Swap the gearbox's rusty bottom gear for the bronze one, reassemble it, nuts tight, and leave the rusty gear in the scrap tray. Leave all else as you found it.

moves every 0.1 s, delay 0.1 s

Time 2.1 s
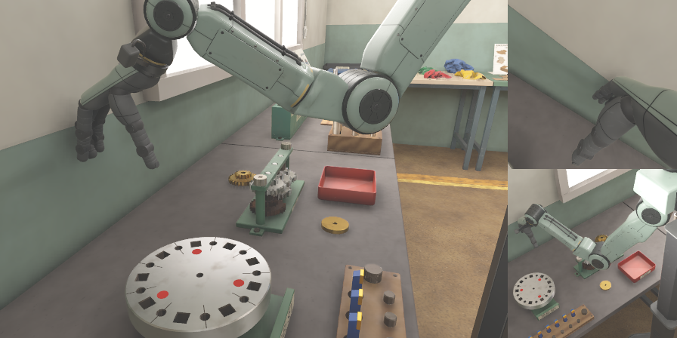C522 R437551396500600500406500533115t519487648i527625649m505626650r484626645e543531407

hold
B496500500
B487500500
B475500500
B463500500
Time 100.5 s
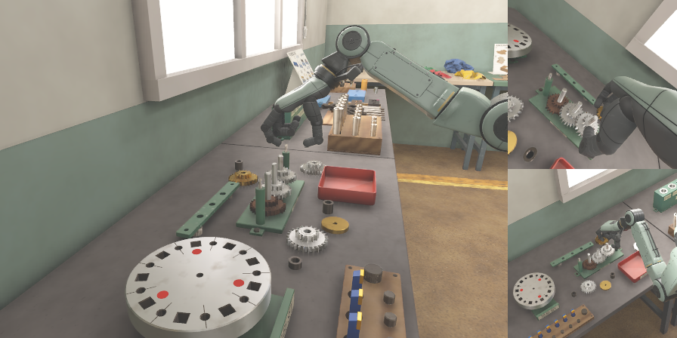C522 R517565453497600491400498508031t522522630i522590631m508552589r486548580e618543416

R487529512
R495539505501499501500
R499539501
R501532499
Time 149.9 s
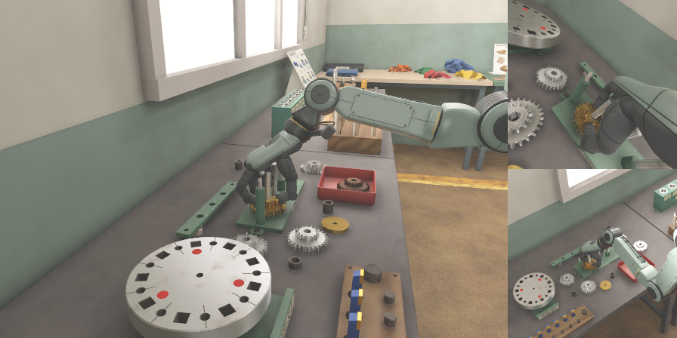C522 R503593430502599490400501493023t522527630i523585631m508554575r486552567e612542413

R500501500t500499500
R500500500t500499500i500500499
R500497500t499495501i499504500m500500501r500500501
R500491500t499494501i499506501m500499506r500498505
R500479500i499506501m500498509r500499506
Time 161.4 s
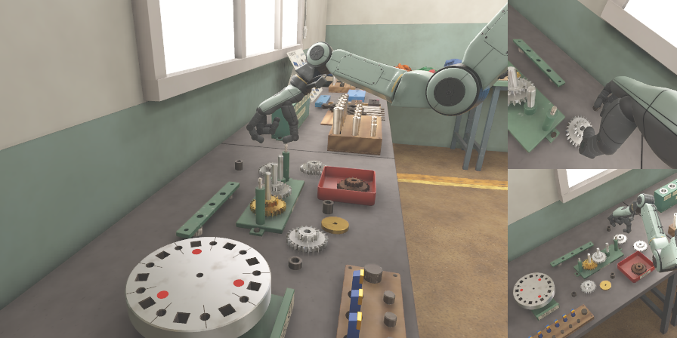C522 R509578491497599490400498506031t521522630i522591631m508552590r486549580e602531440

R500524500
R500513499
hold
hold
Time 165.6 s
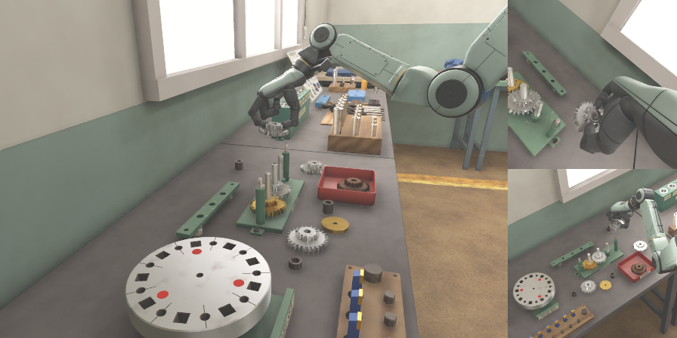C522 R510564484496600492400496501022t522528629i523584630m508554575r486552568e602532438

R505496451500497500500
R505501452499497499500
R504504457499497500500
R503510472
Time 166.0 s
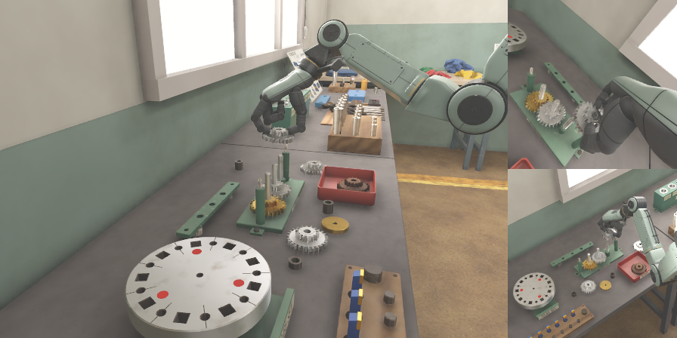C522 R511563463496600492400496496022t522528629i523584630m508554575r486552568e607538427

R501515487499499500500
R500511497
hold
hold
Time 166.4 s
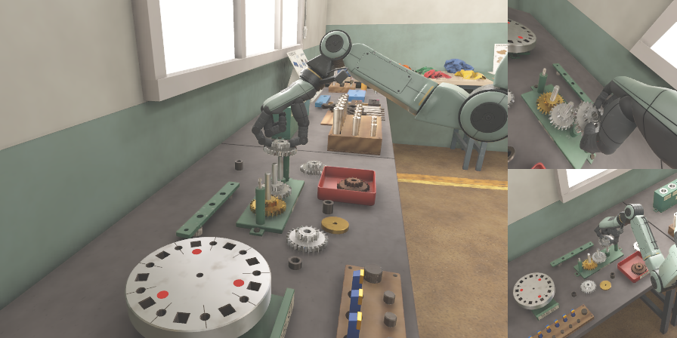C522 R512568457496600491400496495022t522528629i523584630m508554575r486552568e611540423

hold
hold
hold
R501501500500500497500
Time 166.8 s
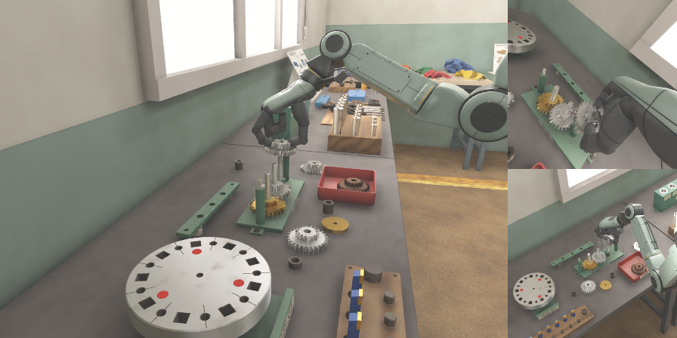C522 R512568457496600491400496495022t522528629i523584630m508554575r486552568e611540423

R502504500499500494500
R501506500499501496500
R500507500
R501509500500501500500
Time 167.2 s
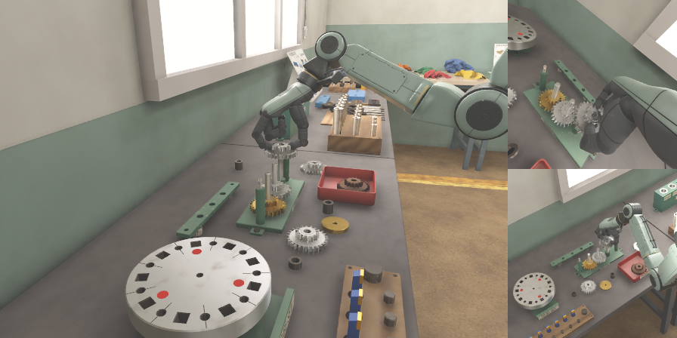C522 R512571458502600490400501496022t522528629i523584630m508554575r486552568e609539423

R501511500
R501513500
R501514500
R501514500
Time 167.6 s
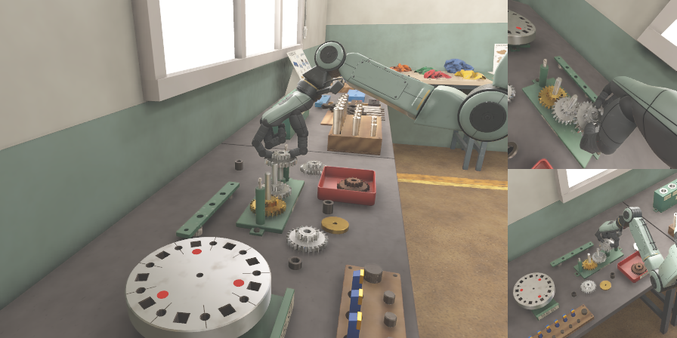C522 R512576458502599490400501496021t522528629i523584630m508554575r486552568e610540423

R501514500
R501512500
R501511500
R501510500
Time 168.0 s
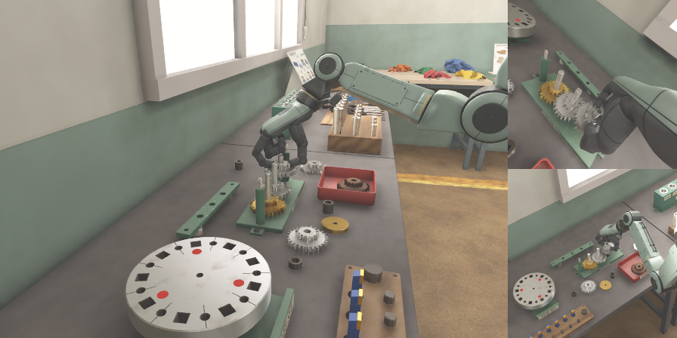C522 R512582458502600490400501496021t522528629i523584630m508554575r486552568e611540422

R501508500
R501504500
R501501500
hold
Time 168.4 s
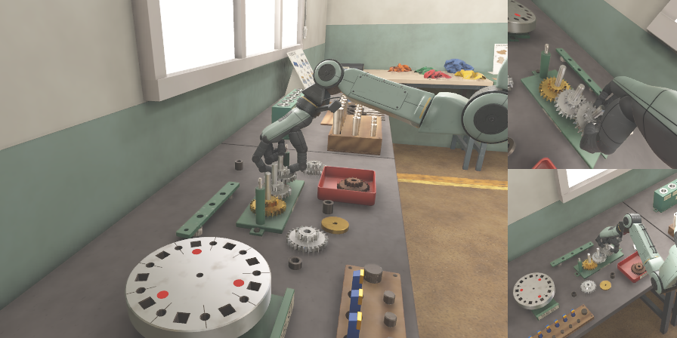C522 R512586458502599490400501497021t522528629i523584630m508554575r486552568e612541422

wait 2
R501501500t501511496i502490497
Rt500499500i500499500
R501500500i500501500
Rt500499500
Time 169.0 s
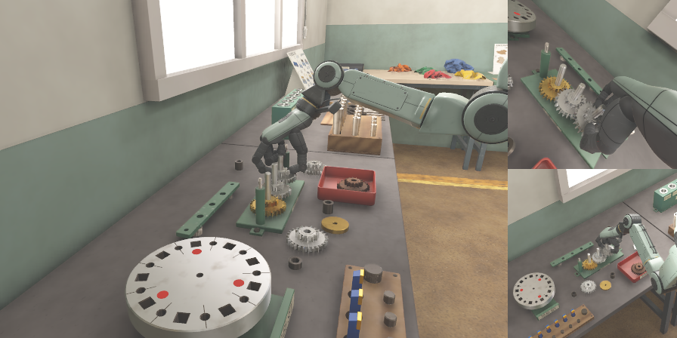C522 R512586458502600490400501497022t522528629i523585630m508554575r486552568e612541422

Rt500499500
Ri500500499
R500496500t499495501i499504500m500500501r500500501
R501489500t499494500i499504500m500499506r500498505
R500476500500501501500t500497499i499504500m500498509r500499506
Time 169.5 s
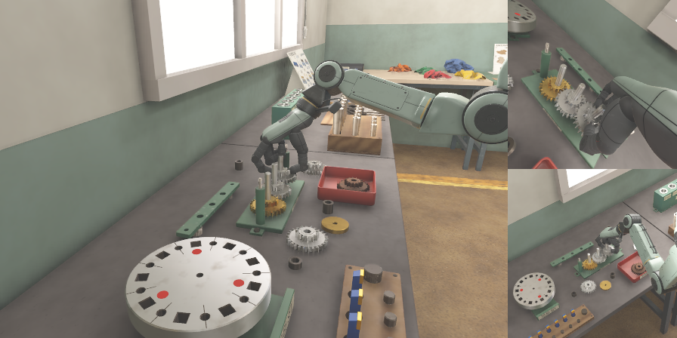C522 R512586458502600490400501497027t522525630i522588630m508554576r486552568e612541421

R500465499i500501500m500498509r500499506
R502458498501501501500m500500507r500499506
R505458495501502501500i500499500m500501505r500499505
R514475486500505501500r500499504
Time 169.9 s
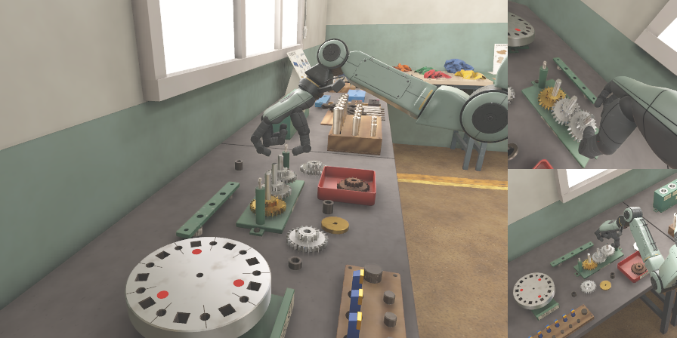C522 R513572457500600491400500498030t522522629i522591630m508552586r487550575e611540422

R524496477500508500500
R530514471500509500500m500500501
R530525469500508501500
R530531469500508501500
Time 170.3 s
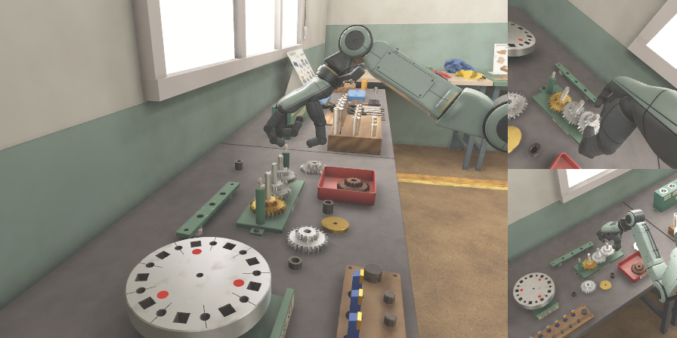C522 R522568448498600492400498509030t522522629i522590630m508553589r487549579e622544414

R530532471499509500500
R527532474499508500500
R521532479500507500500
R513529487500505500500
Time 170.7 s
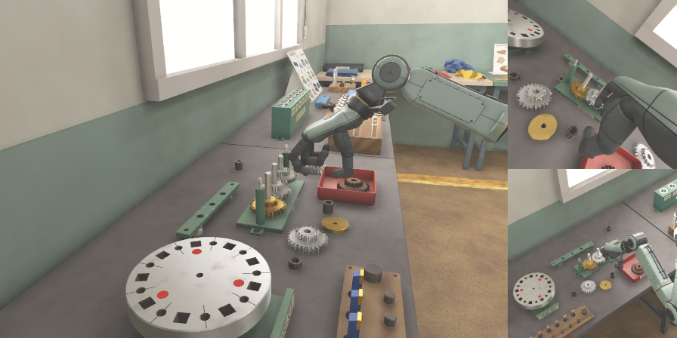C522 R534581435496600492402497521030t522522629i522590630m508552589r487549579e642546401

R505524495500503500500
R501514499
hold
hold
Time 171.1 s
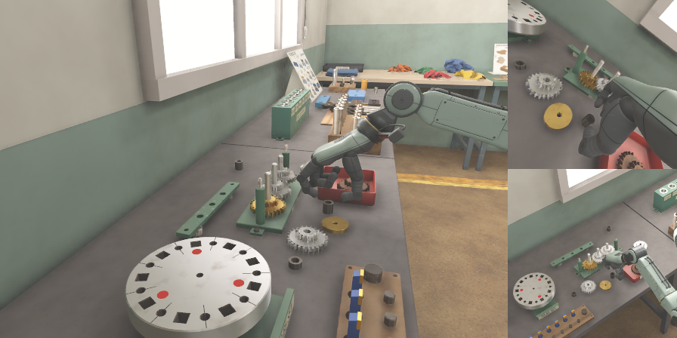C522 R538591432495600492404497527030t522522629i522590630m508552589r487549579e649546399

hold
hold
hold
R499506501t500502500i500498500
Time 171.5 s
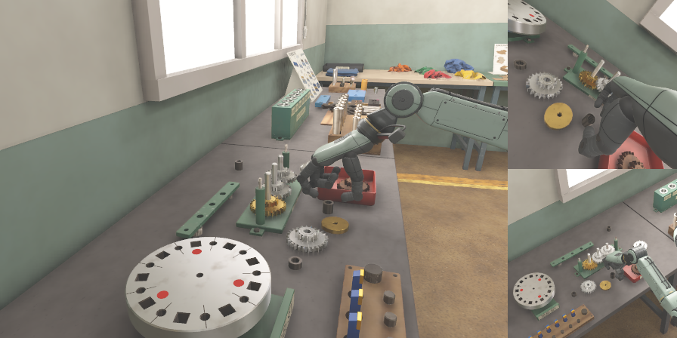C522 R538591432495600492404497527030t522522629i522590630m508552589r487549579e649546398

R499512501t500505500i500495500
R500513501
R500511500i500495500
R500507500t500504500i500496500
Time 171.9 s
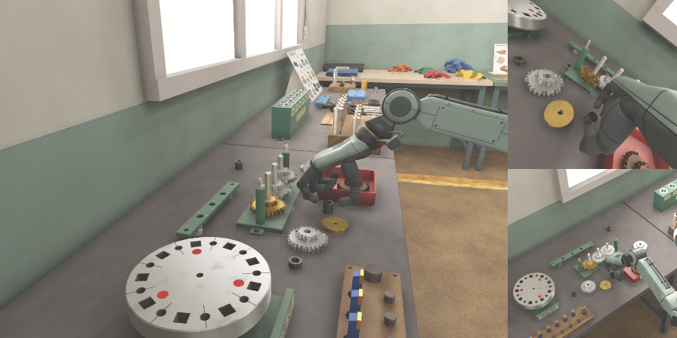C522 R538595432495600492404498527024t522526629i522586630m508552589r487549579e649546398

hold
Rt500500499i500499500
Rt501504498i501494498m500500498r500500498
Rt500501500i500499500m500500501r500500501
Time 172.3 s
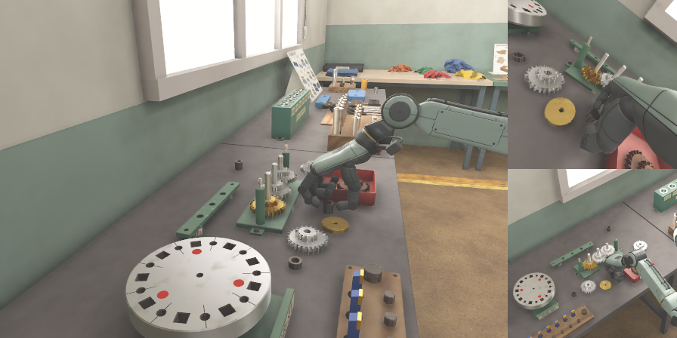C522 R538597432495600492404497527019t522529629i523582630m508552589r487549579e649546398

Rt500501500i500498499m500500499r500500501
Rt500499501i500503501m500500501
Ri500502501
Rt500501501i500499501
R500501500t500504500i500495500
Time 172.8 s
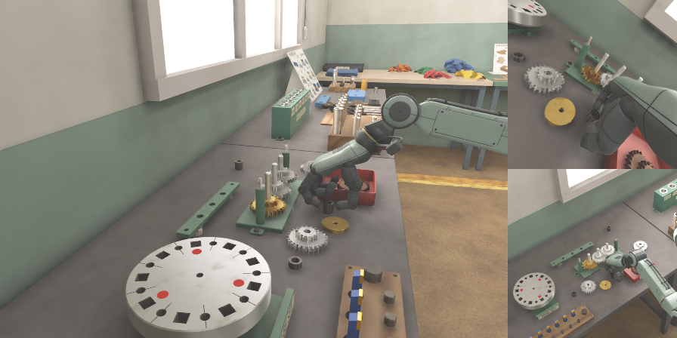C522 R538597432495600492404497527018t522530629i523582630m508552589r487549580e649546398

R499502500t500505500
Ri501495500
Rt500503500i501495500
Ri501495500
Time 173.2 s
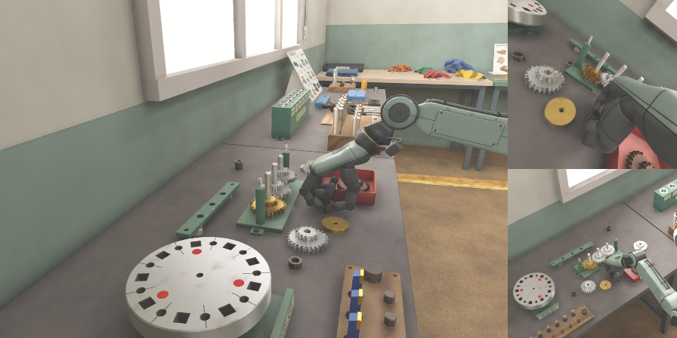C522 R537598432495600492404497527010t522535629i524576631m508552589r487549580e649546399

Rt500498499i500499499
Rt500501498i500498498m500500498r500500498
Rt501504498i501496498m500500496r500500496
hold
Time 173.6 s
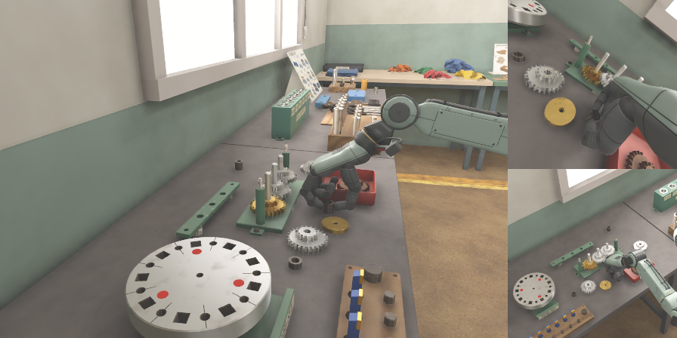C522 R537598432495600492404497527010t522535628i524574630m508552588r487549579e649546399

Rt501505499i501495499m500500496r500500496
Rt500505499i500494498m500500496r500500497
Rm500500496r500500497
R500499500t500506498m500500496r500501497
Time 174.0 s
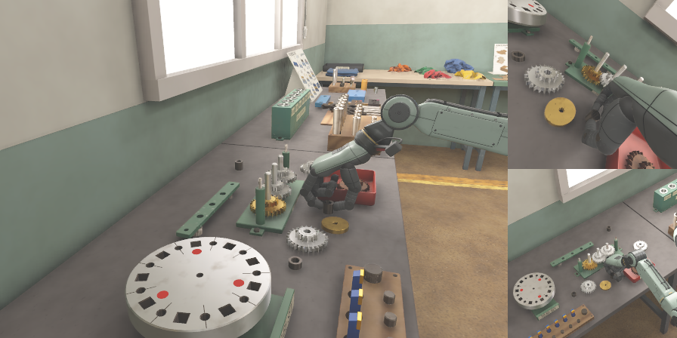C522 R537598432495600492404497527009t523536629i524574630m508553583r487549574e649546399

R500495500m500500496r500501497
R500490499
R498480499500499500500m500500497r500501497
R494470500500498500500
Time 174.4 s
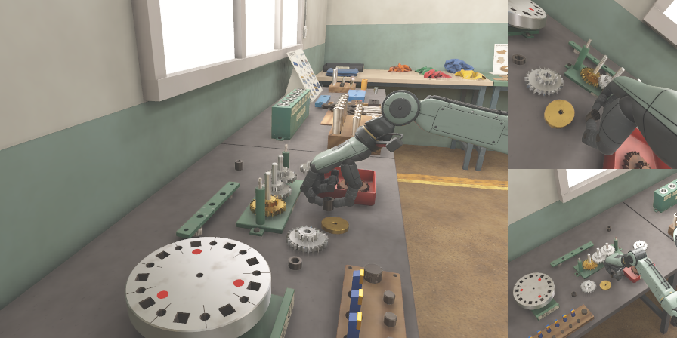C522 R537595432495600492404497526008t522536629i524574631m508553579r487550571e649546399

R486466500499496500500i501494497m500501498r500501498
R478467499499495500500
R470470498500494499500
R465474497500493499500
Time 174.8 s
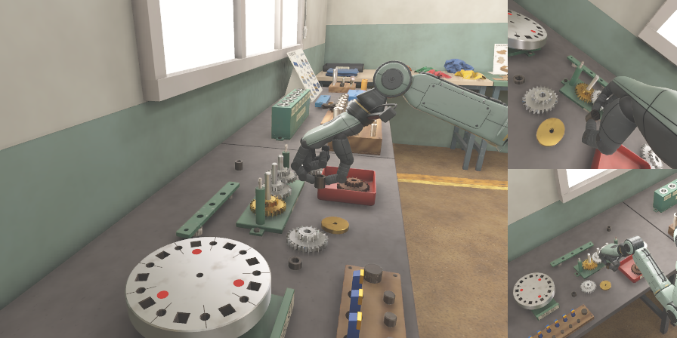C522 R530580432495600492402497521009t522536629i524574631m508553576r487551568e642546402

R460476497500493500500
R458477497500493500500
R459478496499493500500
R462483497499493500500
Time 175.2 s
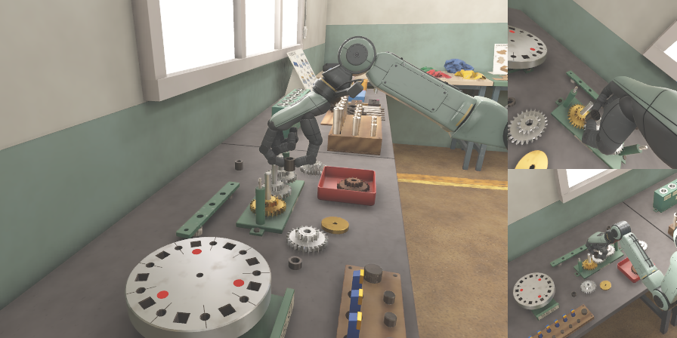C522 R512569430497600492400498510009t522536629i524574631m508554576r487551568e622545409

R475497498500495501500
R489509499500497501500
R497509500
R500503500
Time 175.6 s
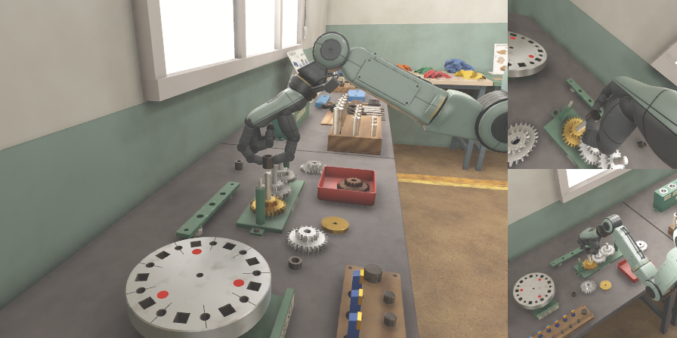C522 R503569430498600491400498503009t522536629i524574631m508554576r487551568e611542412

R501501500
hold
hold
R500503501
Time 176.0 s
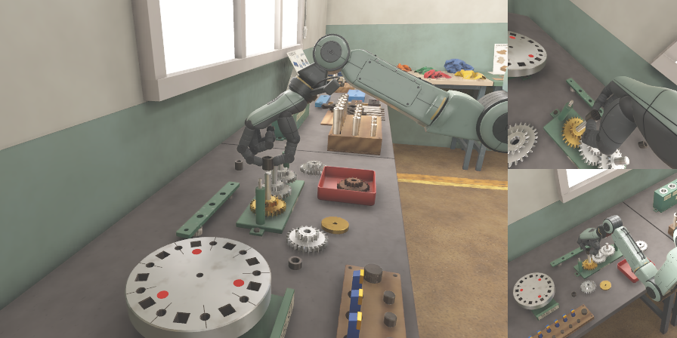C522 R503570430498600491400498503009t522536629i524574631m508554576r487551568e611542412

R500507501
R500509500
R500510500501500501500
R500515500
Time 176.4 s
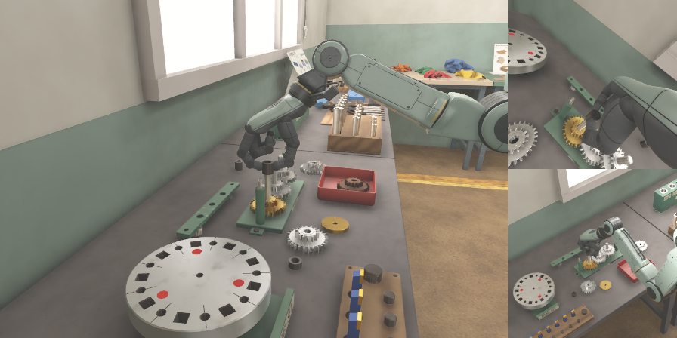C522 R503573430497600491400498503009t522536629i524574631m508554576r487551568e612542412

R500521500
R500524500
R500524500
R500519500
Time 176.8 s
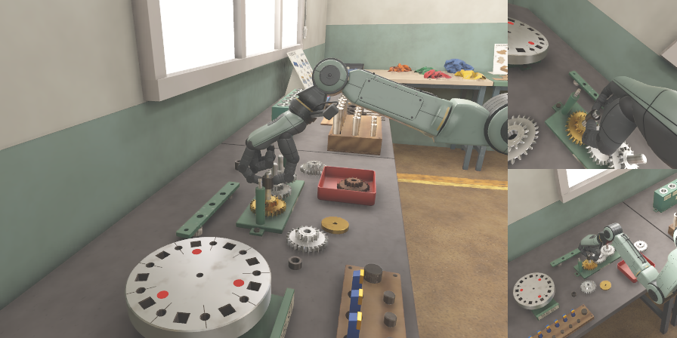C522 R503582430497600492400497503009t522536629i524574630m508554576r487551568e614543411

R500513500
R500507500
hold
hold
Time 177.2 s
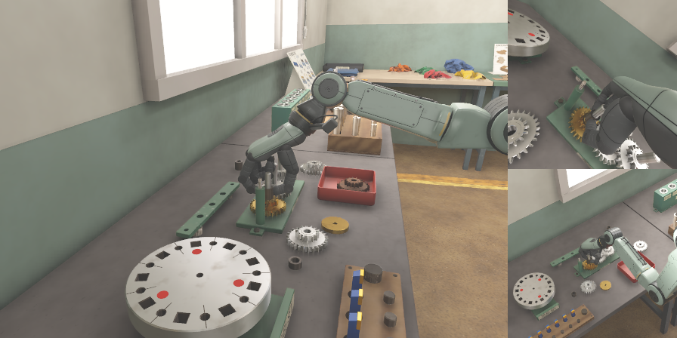C522 R503587430497600492400497503009t522536629i524574630m508554576r487551568e616543411

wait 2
R500501500t500503499i500497499
R500502500t500499500i500499500
Ri500501500
Rt500499500
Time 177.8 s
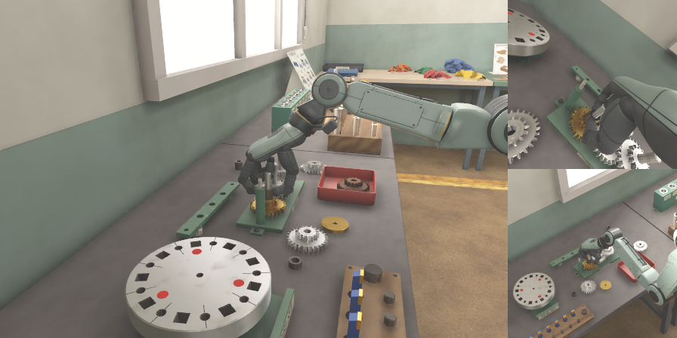C522 R503587430497600492400497503010t522535629i524574631m508554576r487551568e616543411

Rt500499500i500501500
R500500500t500498500i500501500
R500496500t500495500i499506499m500500501r500500501
R500489500t500491500i499511499m500499506r500498505
R500477500t500490500i499512500m500498509r500499506
R500466501t499492503i499510502m500499509r500499507
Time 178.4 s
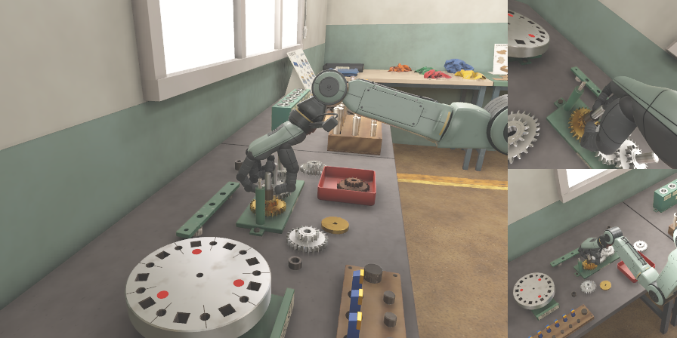C522 R503585430497600492400497503019t522529629i523581630m508553578r487550570e616543411

R501458502t499496501i499505501m500500507r500499506
R502456505r500499505
R508464516t500500499
R514475527499501499500m500500501
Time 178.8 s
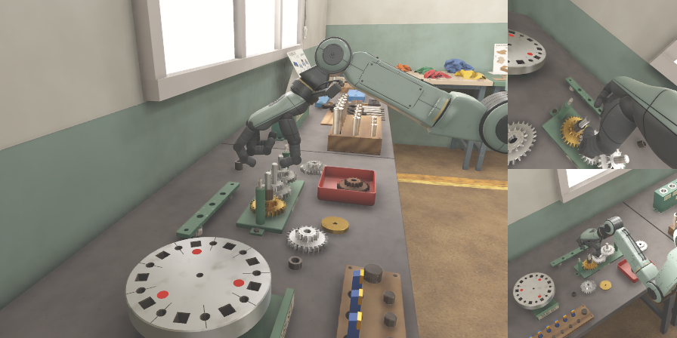C522 R503568431496600492400496503031t521522630i522590631m508552588r487549578e612542412

R520489536
R523501541
R524507544500501499500
R524508545
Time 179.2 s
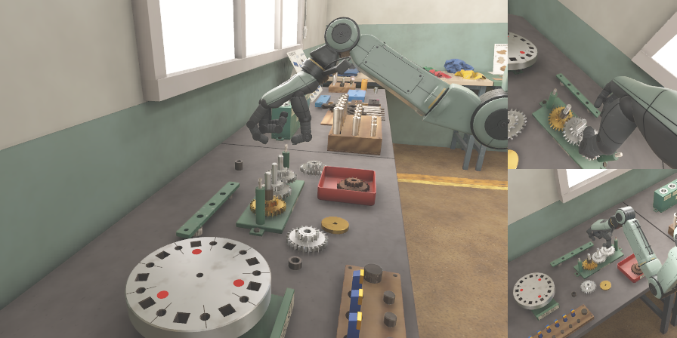C522 R512562446497600491400497504031t522522630i522590631m508552589r487549579e613542417

R524508545501501500500
R524509546
R525509546
R525508545500501499500
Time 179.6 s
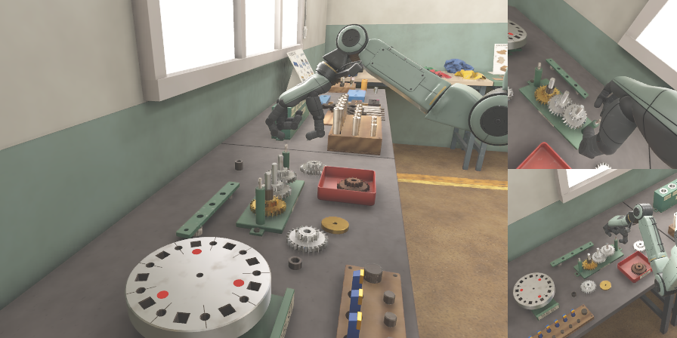C522 R523566466496600492400497505031t522522630i522590631m508552589r487549579e617542422

R524507544
R523508543501501500500
R521514539
R518522533500501499500
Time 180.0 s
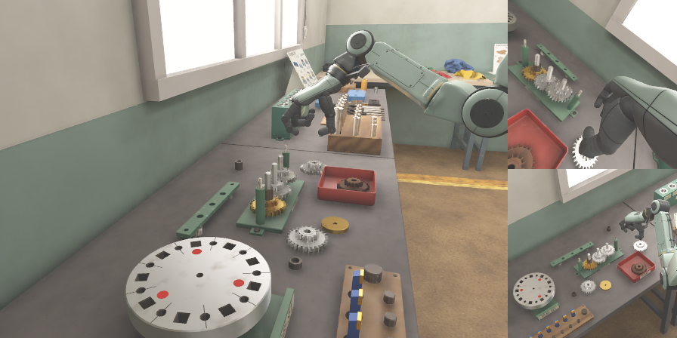C522 R534570485496600491400497506031t522522630i522590631m508552589r487549579e618540430

R512531523
R506537513501501500500
R502533505
R501525500
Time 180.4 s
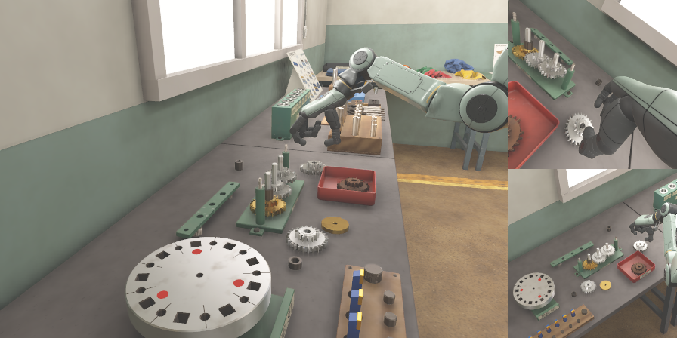C522 R539583496497600491400497508031t522522630i522590631m508552589r487549579e619539434

R501513498
R500504499
hold
hold
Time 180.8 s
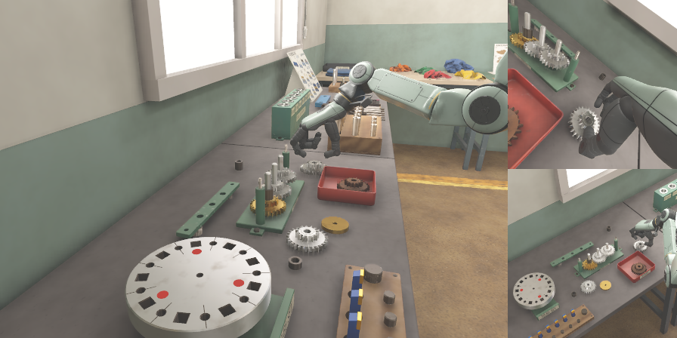C522 R540589497497600492400497508031t522522630i522590631m508552589r487549579e620540433

hold
R499506499
R499513498500499500500
R500515498
R500513499500499500500
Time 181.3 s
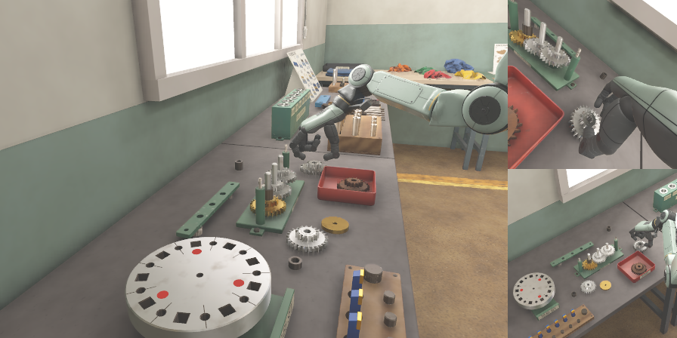C522 R539592496497600492400497507031t522522630i522590631m508552589r487549579e620540433

R500507500
hold
hold
R500500500
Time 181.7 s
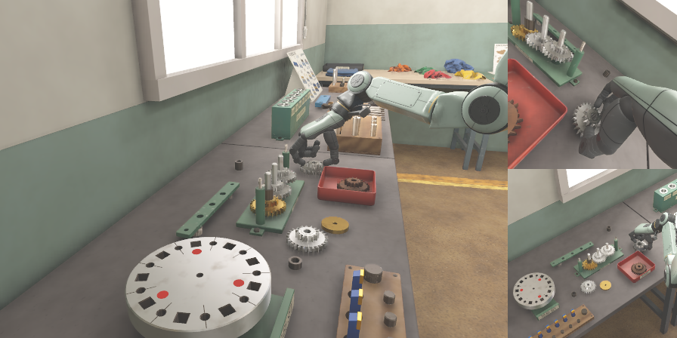C522 R539596496497600492400497506031t522522630i522590631m508552589r487549579e620540433

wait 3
R500502500t500504499i500496499
R500503500500499500500t501505499i501495499
R500502500
Rt500499500i501495500
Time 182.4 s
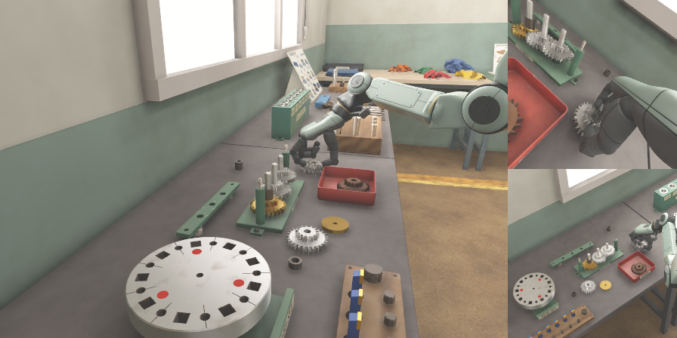C522 R539596496497600492400497506026t522525629i522587630m508552589r487549579e620540433

Rt499500500i500499500
Rt500508498i501493498m500500499r500500499
Rt501516496i502487495m500500496r500500496
Rt502521493i503482492
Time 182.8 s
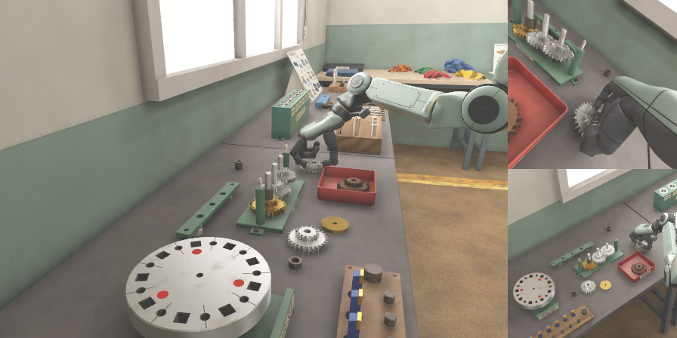C522 R539597496497600492400497505024t522525629i523585630m508552589r487549579e620540433

Rt502517495i503485494m500500496r500500496
Rt502518495i503483494m500500496r500500497
Rm500500496r500500497
Rm500500496r500501497
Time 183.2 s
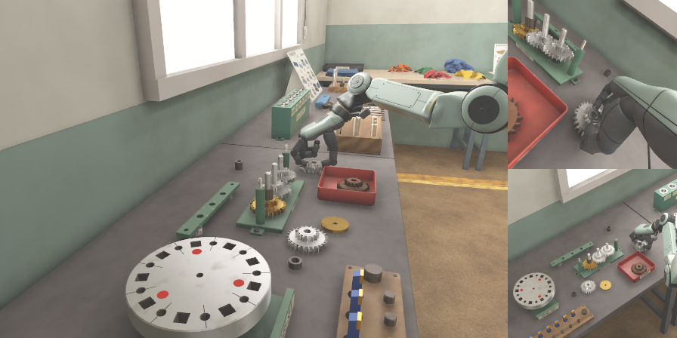C522 R539597496497600492400497505022t522528629i523584630m508552584r487549574e620540433

R500500499t502513496i502486495m500500496r500501497
R500496499t501509497i501491496m500500496r500501497
R501489499500500501500m500500497r500501497
R501475500500500502500t502511496i502489496m500501498r500501497
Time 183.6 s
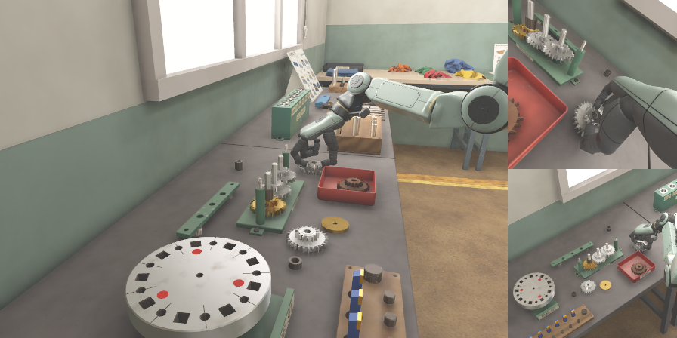C522 R539596496497600491400498505022t522528629i523584631m508552578r487550570e620540433

R500462501t501513495i502487495r500501498
R500453500t502516495i503485494m500502499r500501499
R499451498t502518494i503483493
R494455491t502520493i503481492
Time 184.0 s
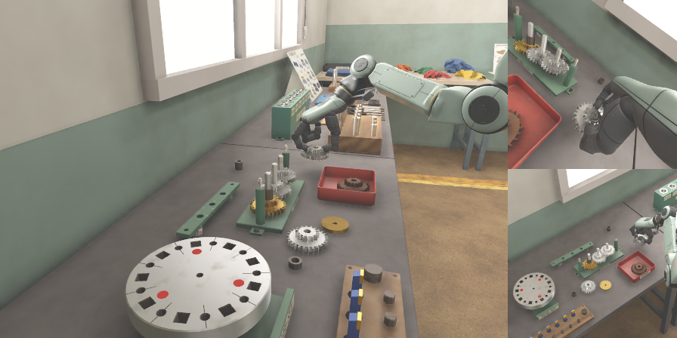C522 R540582496495600492400496505022t522528629i523584630m508553576r487551567e620540433

R488462482499498500500t502521492i503480491
R483474472499496500500
R479485465500496500500
R476493459500497500500
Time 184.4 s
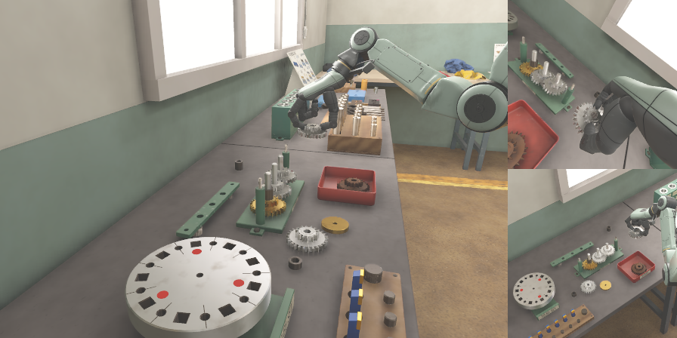C522 R535566488495600491400496503023t522528629i522584631m508554576r487551567e617539433

R474495457500497500500
R474496456500496500500
R474495456499496500500
R474495456499496500500
